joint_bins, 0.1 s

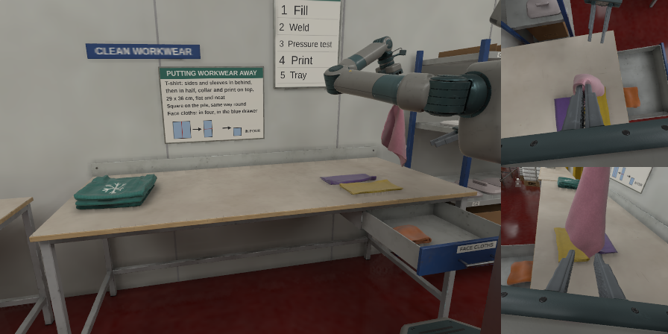R joints 56 71 -72 119 126 -29 -60, 543 -188 1016, 28 87 -40, 95 -31 0, 37. L joints 97 24 -67 92 105 -95 -17, 603 10 1230, 0 -38 -93, -100 0 0, 3. Torso joints 744. Base. Camera -725 997 1285, 95 -19 -24, -20 -98 -2

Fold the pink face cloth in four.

128 128 128 128 128 128 128 74 128 128 128 128 128 128 128 8 128 128 128 128
